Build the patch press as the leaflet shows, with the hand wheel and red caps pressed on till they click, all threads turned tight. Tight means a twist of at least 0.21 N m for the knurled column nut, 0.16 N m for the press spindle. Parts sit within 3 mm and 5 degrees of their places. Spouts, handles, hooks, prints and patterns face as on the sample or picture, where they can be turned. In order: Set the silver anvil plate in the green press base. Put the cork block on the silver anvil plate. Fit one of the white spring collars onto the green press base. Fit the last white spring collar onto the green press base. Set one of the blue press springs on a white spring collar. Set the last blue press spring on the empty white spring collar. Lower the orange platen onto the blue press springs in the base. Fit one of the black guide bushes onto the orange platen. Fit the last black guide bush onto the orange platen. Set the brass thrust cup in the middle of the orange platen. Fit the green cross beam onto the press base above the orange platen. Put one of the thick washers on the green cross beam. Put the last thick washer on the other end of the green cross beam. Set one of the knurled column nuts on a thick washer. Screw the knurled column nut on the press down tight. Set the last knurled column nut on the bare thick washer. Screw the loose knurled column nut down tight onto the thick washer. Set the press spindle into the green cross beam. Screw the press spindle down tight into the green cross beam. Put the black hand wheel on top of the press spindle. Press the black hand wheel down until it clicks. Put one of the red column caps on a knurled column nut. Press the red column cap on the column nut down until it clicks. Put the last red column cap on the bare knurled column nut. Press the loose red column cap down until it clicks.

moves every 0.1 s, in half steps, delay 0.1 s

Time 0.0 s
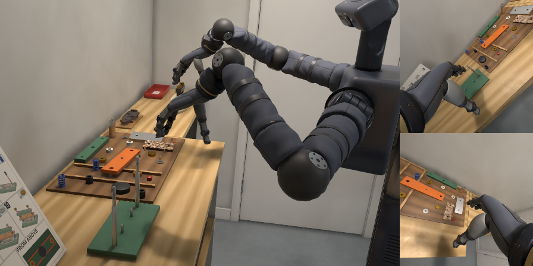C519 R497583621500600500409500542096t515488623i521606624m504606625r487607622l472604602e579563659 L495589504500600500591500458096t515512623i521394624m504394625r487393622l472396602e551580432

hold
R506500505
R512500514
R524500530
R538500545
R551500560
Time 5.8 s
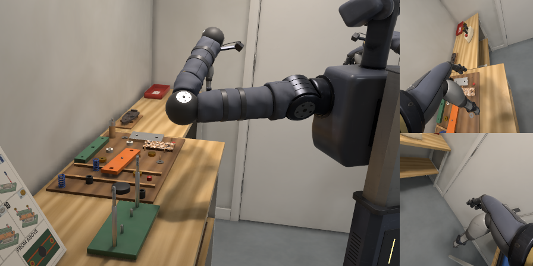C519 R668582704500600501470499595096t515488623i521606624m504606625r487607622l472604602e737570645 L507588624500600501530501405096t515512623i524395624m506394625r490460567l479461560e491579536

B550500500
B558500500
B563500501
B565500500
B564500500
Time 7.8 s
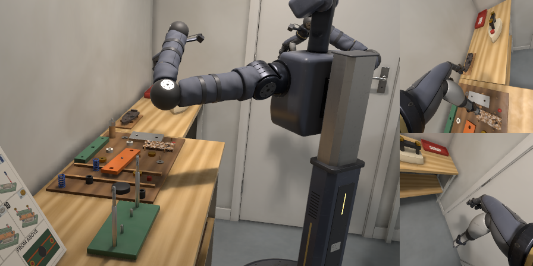C519 R605583770500600500445500584096t515488623i521606624m504606625r487607622l472604602e689570730 L473589650500600500555500416096t515512623i524395624m506394625r490460567l479461560e482580559

B500500573
B500500567
B500500560
B500500550
L501500501 B500500538
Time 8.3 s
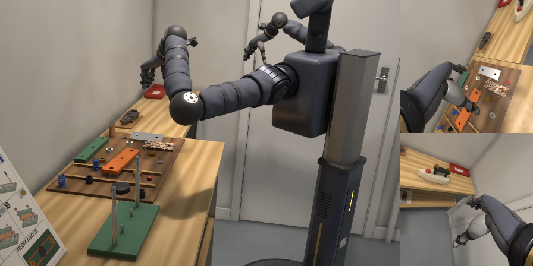C519 R568583764500600500427500568096t515488623i521606624m504606625r487607622l472604602e659570746 L468589615500600500573500432096t515512623i524395624m506394625r490460567l479461560e498580530

R503500503 B500500524
R503500503 B500500510
R506500503 L502498504
R504500501
hold
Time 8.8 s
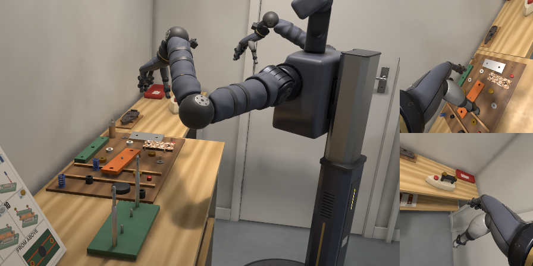C519 R562583762500600500424500565096t515488623i521606624m504606625r487607622l472604602e653570747 L468589610500600500576500435096t515512623i524395624m506394625r490460567l479461560e502579525

hold
hold
hold
L499504504501506499500
L492512512501514496500
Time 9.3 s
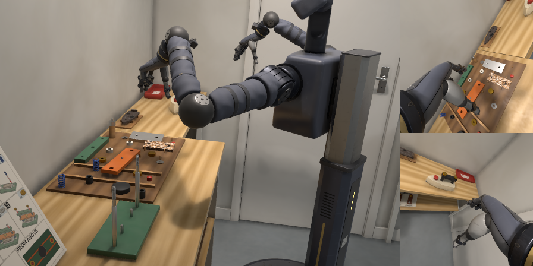C519 R562583762500600500424500565096t515488623i521606624m504606625r487607622l472604602e653570747 L468589610500600500575500434096t515512623i524395624m506394625r490460567l479461560e502580525

L485524519501524493500
L479530527504532493500
L477538538507540493500e482540529
L476544548508546494500e479538535
L475548558511552497500e475540545
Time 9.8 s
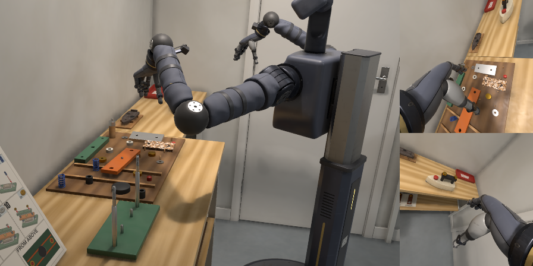C519 R562583762500600500424500565096t515488623i521606624m504606625r487607622l472604602e653570747 L463598619508600503550499414096t515512623i524395624m506394625r490460567l479461560e497587532

L474550568516554501500e474540552
L477550573517552505500e475534555
L480548576517548508500e476526554
L483542576518544510500e477518552
L485536570518538513500e481518551
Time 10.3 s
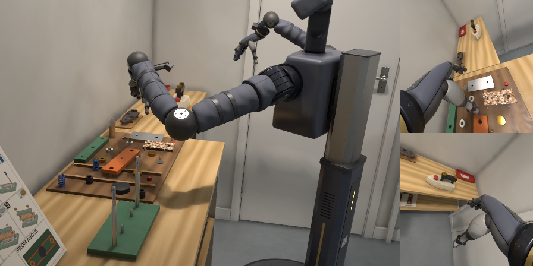C519 R562583762500600500424500565096t515488623i521606624m504606625r487607622l472604602e653570747 L457611639508599514506513401096t515512623i524395624m506394625r490460567l479461560e491596546

L489530560515532513500e485512543
L493524547511524512500e488506535
L495516533508516510500e491502522
L498508517
hold
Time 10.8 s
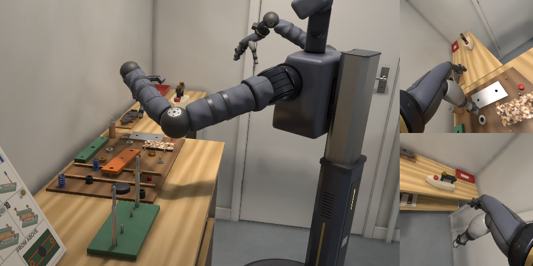C519 R562583762500600500424500565096t515488623i521606624m504606625r487607622l472604602e653570747 L454617651503598521485521403096t515512623i524395624m506394625r490460567l479461560e488598555

hold
hold
hold
L500504500t500494501i500510501m500507500
L500512500t500488501i500515501m500512500
L500530500t500488501i500513500m500512500
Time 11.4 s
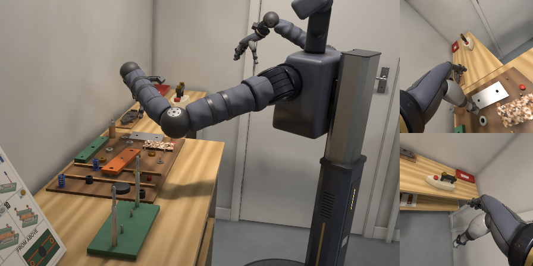C519 R562583762500600500424500565096t515488623i521606624m504606625r487607622l472604602e653570747 L454617651502598521485521403095t515509624i524401625m506398625r490460567l479461560e488598554

L501550499t500494500i500504500m500510500
L501568499t500495500i500502500m500505500
L500572500t500494500i500503500m500502500r500500499
L500564500t500483500i499509500m500506499r500500497l500500498
L500550500t500494500i500502500m500503500r500500499l501500500
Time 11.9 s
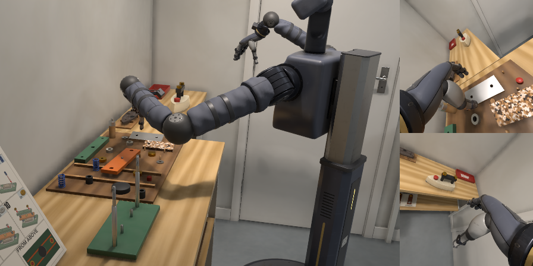C519 R562583762500600500424500565096t515488623i521606624m504606625r487607622l472604602e653570747 L454632651503598521485521403071t515496624i524411625m506409625r490460566l479461560e491604553

L500534500t500503500i500497500m501500500
L500520500r500500501l500500501
L501508499i500497500m500498500r500500501
hold
hold
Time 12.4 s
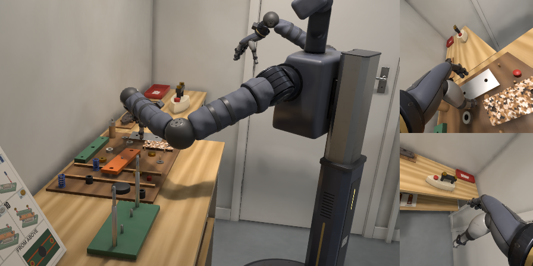C519 R562583762500600500424500565096t515488623i521606624m504606625r487607622l472604602e653570747 L455639650502598521485521403070t515496624i524410625m506410625r490460566l478461559e492606553

hold
L502506504499500501500
L505514507499498504500
L505522507
L503524503499500501500
L501520501
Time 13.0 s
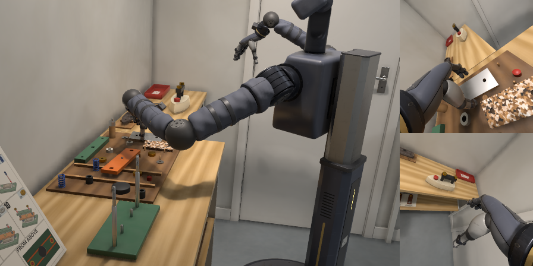C519 R562583762500600500424500565096t515488623i521606624m504606625r487607622l472604602e653570747 L455642651500598521485520403071t515496624i524410625m506410625r490460566l478461559e492607554

L499514501
L500508500
hold
hold
hold
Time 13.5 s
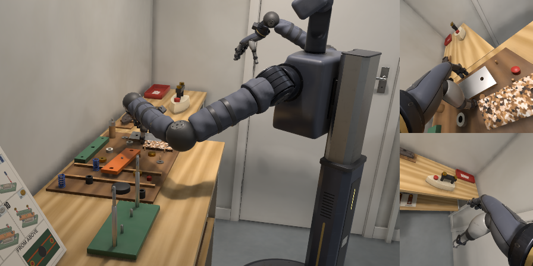C519 R562583762500600500424500565096t515488623i521606624m504606625r487607622l472604602e653570747 L455644652500598520485520403071t515496624i524410625m506410625r490460566l478461559e492608554

Lt500495500i500505500m500505500
hold
Lt500495500i500505500m500505500
Lt500495500i500505500m500505500
Lt500495500i500505500m500505500
Lt500495500i500505500m500505500
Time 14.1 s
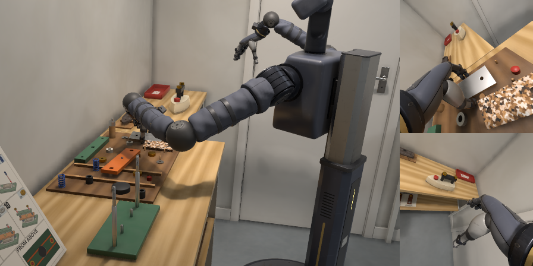C519 R562583762500600500424500565096t515488623i521606624m504606625r487607622l472604602e653570747 L455645651500598520485520403059t515492624i524418625m506418625r490460566l478461559e492608554

Lt500495500i500505500m500505500
Lt500495500i500505500m500505500
Lt500499500i500505500m500501500
Lt501494500i500502500m500502500
Lt501482498i499506499m500507498r500500497l501500498
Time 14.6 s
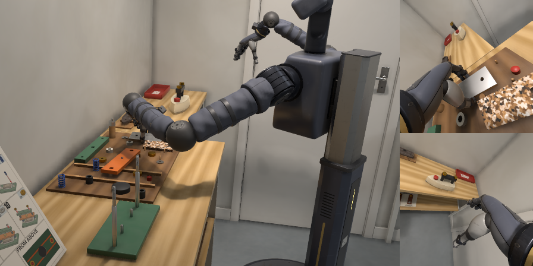C519 R562583762500600500424500565096t515488623i521606624m504606625r487607622l472604602e653570747 L455645652500598520485520403053t515491624i524423626m506422625r490460566l478461559e492608554

Lt502471496i499511498m500512497
L499496499t502469494i499513497m500513496r500500497l501499497
L499484501t503469494i499515497m500515496r500500497
L498460496501498501500i499516497r500500497l501500498
L500432482500494500500r500500497l500500498
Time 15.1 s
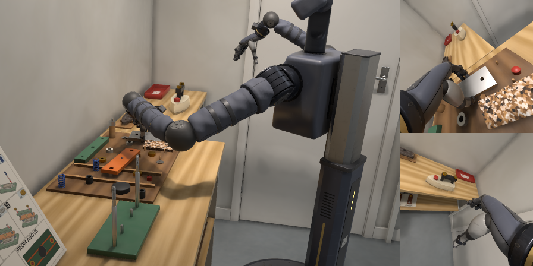C519 R562583762500600500424500565096t515488623i521606624m504606625r487607622l472604602e653570747 L455643652501598520485520403050t515488624i524423625m506423625r490460562l479460556e492608554

L502414462500488500500r500500497l500500498e499452456
L504412439497484500500e508440434
L504420420497478500500r500499497l500499498e518432420
L504430409497476497500
L505436405497474497500
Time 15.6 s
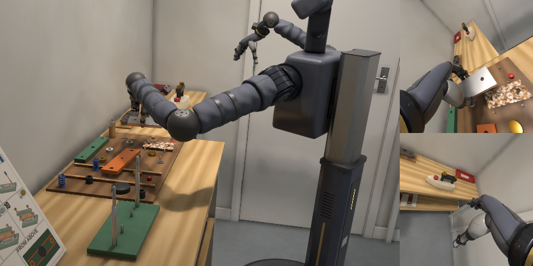C519 R562583762500600500424500565096t515488623i521606624m504606625r487607622l472604602e653570747 L455621634497598518502518402050t515488624i524423625m507423625r490459558l478459553e495591536

L503440404497474497500r500499498l500499498
L505444402496472499500
L505448399496472499500
L506450398497472497500r499498499
L504452396497472497500
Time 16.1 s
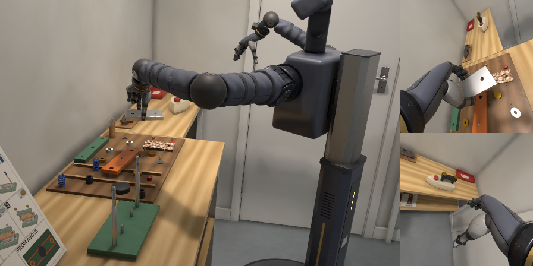C519 R562583762500600500424500565096t515488623i521606624m504606625r487607622l472604602e653570747 L456607607495599514527515405050t515488624i524423625m507423625r490458556l478458551e513556516

L503454395497470497500
L501458394497470497500
L503460392496470496500
L504462394496470496500
L504464394496470496500
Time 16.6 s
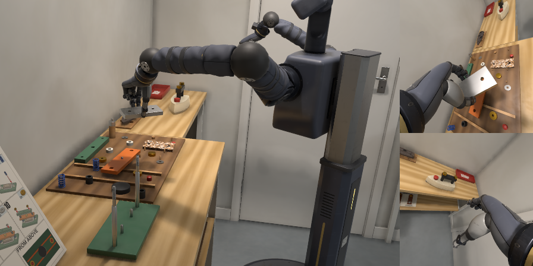C519 R562583762500600500424500565096t515488623i521606624m504606625r487607622l472604602e653570747 L457596579494599510553512416050t515488624i524423625m507423625r490457556l478458551e536540509

L503466392496470496500
L503466392496470496500
L503470392497470497500
L504472391497470497500e549504490
L504474391497470497500e539518487
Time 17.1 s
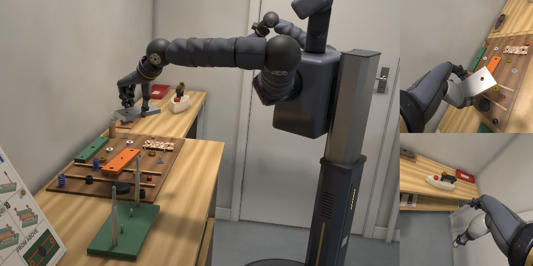C519 R562583762500600500424500565096t515488623i521606624m504606625r487607622l472604602e653570747 L458588550494600506575508434050t515488624i524423625m507423625r490457556l478458551e553537507

L503478389497470495500e532518488
L501482388497468495500e527504497
L503486389498468496500e523494502
L504490391498470496500e517492502
L504496388498470496500e509494502
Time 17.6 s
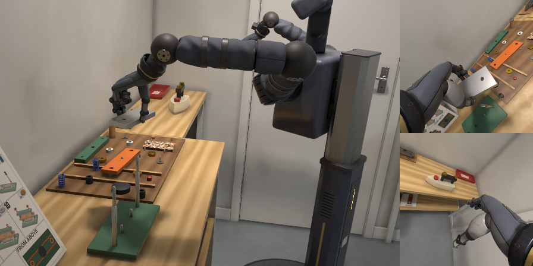C519 R562583762500600500424500565096t515488623i521606624m504606625r487607622l472604602e653570747 L459584519497600504591504458050t515488624i524423625m507423625r490457556l478458551e560539506

L504506388498468496500
L503522395498470496500
L502542408498474496500
L501566431497480497500
L501588463499490499500
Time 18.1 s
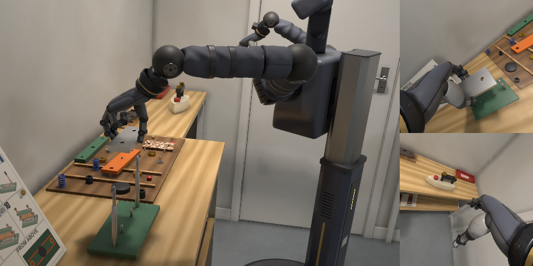C519 R562583762500600500424500565096t515488623i521606624m504606625r487607622l472604602e653570747 L460593493500600502598500482050t515488624i524423625m507423625r490457556l478458551e559542504

L499602489e497532489
L500608500e494534489
L500608503e491538489
L502608504e490538491
L501596501
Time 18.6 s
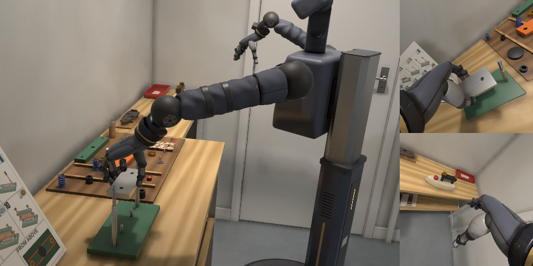C519 R562583762500600500424500565096t515488623i521606624m504606625r487607622l472604602e653570747 L459619492500600503599500483050t515488624i524423625m507423625r490457556l478458551e558550502

L501578501
L500556500
L501536501
L501518501
hold
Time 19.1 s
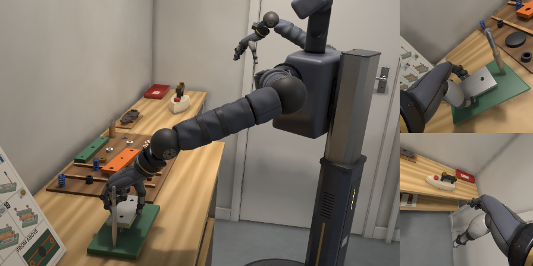C519 R562583762500600500424500565096t515488623i521606624m504606625r487607622l472604602e653570747 L460637492500600502599500483050t515488624i524423625m507423625r490457556l478458551e555559500

L500498500500498500500
L500496500
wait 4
L501496501
hold
hold
hold
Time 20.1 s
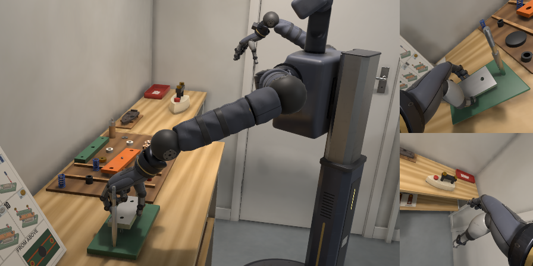C519 R562583762500600500424500565096t515488623i521606624m504606625r487607622l472604602e653570747 L460636492500600502599500484050t515488624i524423625m507423625r490457556l478458551e555559500

L501500499
L501502499499500499500
L499506499
L500508500497500500500t504469493
L500508500
L501508501
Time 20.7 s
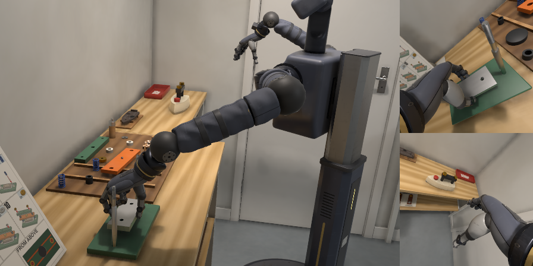C519 R562583762500600500424500565096t515488623i521606624m504606625r487607622l472604602e653570747 L460639492501600501599499484050t516488624i524423625m507423625r490457556l478458551e554559500

L500508500
L500510500
L500508500
L501508501
L501508501
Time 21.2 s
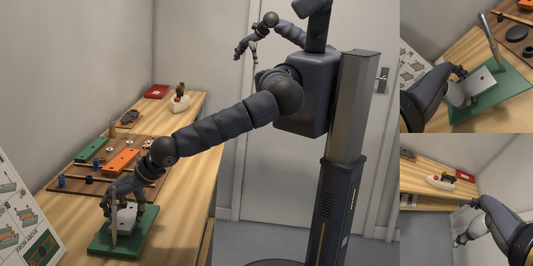C519 R562583762500600500424500565096t515488623i521606624m504606625r487607622l472604602e653570747 L459642492501600501599499484050t517488624i524423625m507423625r490457556l478458551e553561500

L501510501t501469493
L500508500
L500506500
L500504500
hold
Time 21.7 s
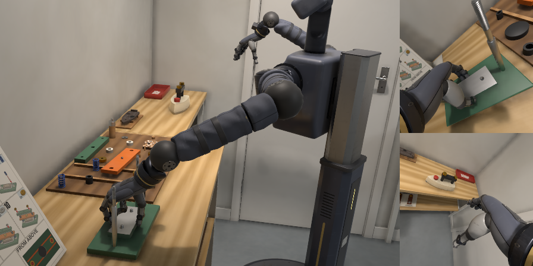C519 R562583762500600500424500565096t515488623i521606624m504606625r487607622l472604602e653570747 L459644492501600501599499484050t516488624i524423625m507423625r490457556l478458551e553562500

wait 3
Lt501477496i499512498m499511497
Lt500492500i500504500m500504500
Lt500501500i500499500m500499500
L501496501t500502500i500498500m500498500
L501488501t500502500i500496500m500496500
L500476500t500503500i500496500m500496500
L500450500t500505500i500493500m500493500r500502504l501502504
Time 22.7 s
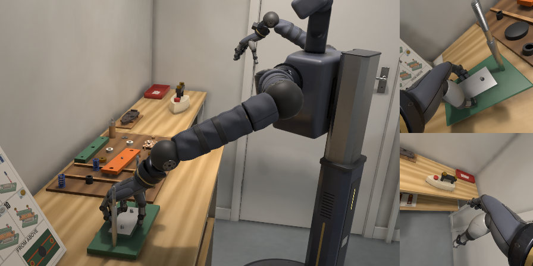C519 R562583762500600500424500565096t515488623i521606624m504606625r487607622l472604602e653570747 L460642492501600501599499484057t516491624i524420625m507420625r490457556l478458551e553561500

L501426501t500503500r500501504l500501503
L502408504t500501500r500502507l501502506
L501402511500502500500e516454509
L503410535501512501500t500499500i499499500r500500504l500500503e519460509
L506426565503522503500r500500502l500500502
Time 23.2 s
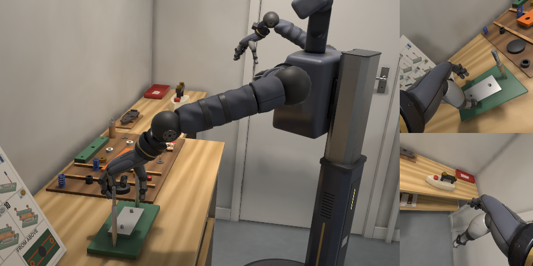C519 R562583762500600500424500565096t515488623i521606624m504606625r487607622l472604602e653570747 L460623493501600500599499483066t515494624i524414625m507414625r490459562l478461557e557552501

L507446587502528504500r500500502
L508464599502532504500
L508482604502534504500r500500502l501500501
L509492607503536505500
L509498607504536504500e491508498
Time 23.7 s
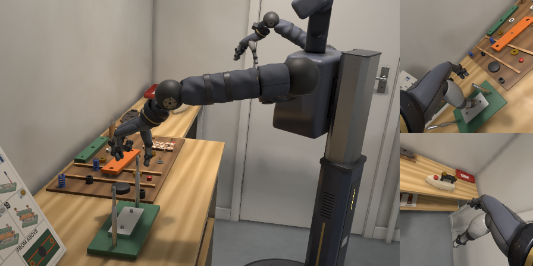C519 R562583762500600500424500565096t515488623i521606624m504606625r487607622l472604602e653570747 L462610518497600502590503456065t515494624i523413625m507414625r490459565l478461559e561549502

L509502607504534504500
L509506607504534504500
L507510609504536504500
L509514607504536504500
L509516607504534504500
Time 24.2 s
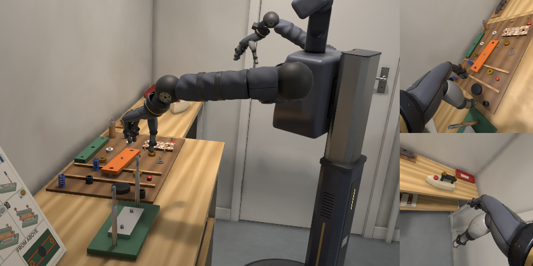C519 R562583762500600500424500565096t515488623i521606624m504606625r487607622l472604602e653570747 L464611548495600506570508429065t515494624i523413625m507414625r490459566l479461559e555553501

L507518606506534503500
L508520604506534503500
L508522604506534503500
L508524604506534503500
L508526604506534503500
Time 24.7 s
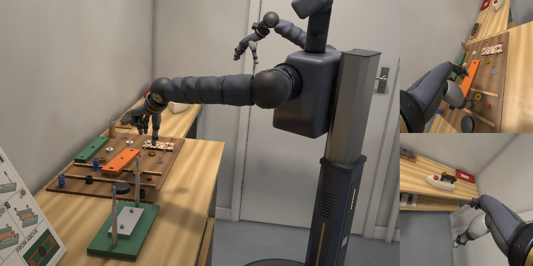C519 R562583762500600500424500565096t515488623i521606624m504606625r487607622l472604602e653570747 L466617576495599512544513411065t515494624i523413625m507414625r490459566l479461559e538559503

L508528604506534503500
L507530603506534503500
L507532603504534501500
L508534602506534500500
L507536600506532500500
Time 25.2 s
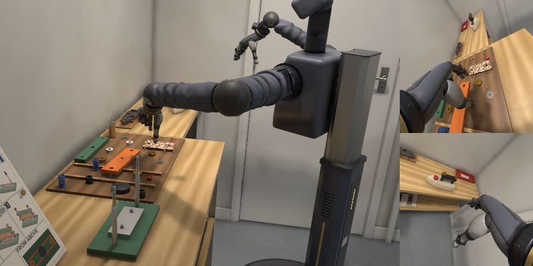C519 R562583762500600500424500565096t515488623i521606624m504606625r487607622l472604602e653570747 L469625605498598518513518403065t515494624i523413625m507414625r490459566l479461559e516568513

L505538596506530500500
L506540589504528501500
L507538573504524501500
L504536555504518501500
L503528532503510500500
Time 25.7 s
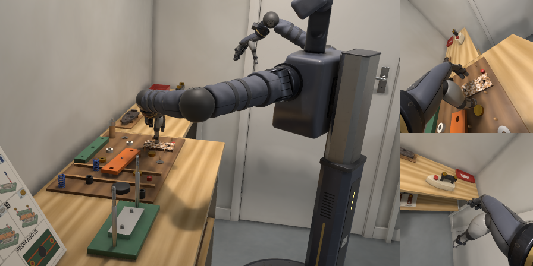C519 R562583762500600500424500565096t515488623i521606624m504606625r487607622l472604602e653570747 L470635628504597522488522403065t515494624i523413625m507414625r490459566l479461559e499577528

L504520514
L502510504501502501500
hold
L499500499500500500500
hold
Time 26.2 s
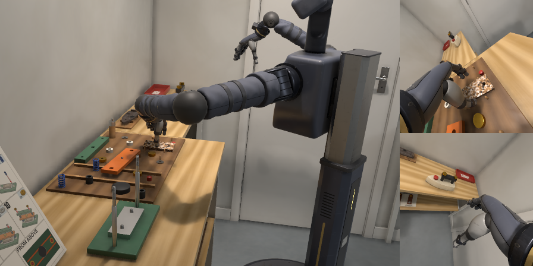C519 R562583762500600500424500565096t515488623i521606624m504606625r487607622l472604602e653570747 L471639631504597523484523404065t515494624i523413625m507414625r490459566l479461559e497578530

Lt500496500i500504500m500503500
L497502503499498501500t500493500i500503500r500500499
L493504505499496504500t500497500r500501500
L489512506497496506500t500492500i500504500m500504500r500500499
L489518506497496506500t499501500i500501500m500501500r500500501
L493522505
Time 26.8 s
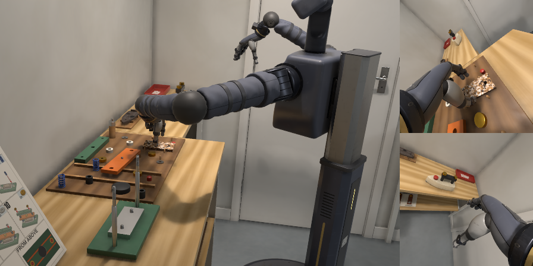C519 R562583762500600500424500565096t515488623i521606624m504606625r487607622l472604602e653570747 L469641632501598521486521403054t516487625i523418625m506418625r490460566l479461559e497579531

L497522500500498503500
L499518499m500499500
L500510500
L500504500
hold
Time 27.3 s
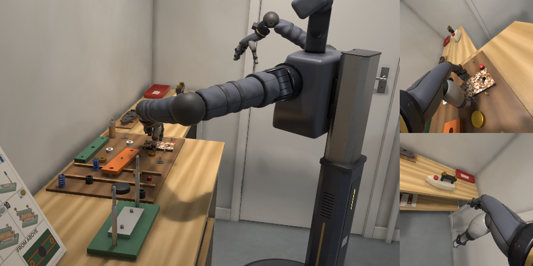C519 R562583762500600500424500565096t515488623i521606624m504606625r487607622l472604602e653570747 L468645632499598521487521403058t515490624i523417625m506417625r490459566l479461559e496580532

hold
L500504500t500495500i500505500m500505500
hold
Lm500505500
Lt500495500i500505500m500505500
Li500505500m500505500
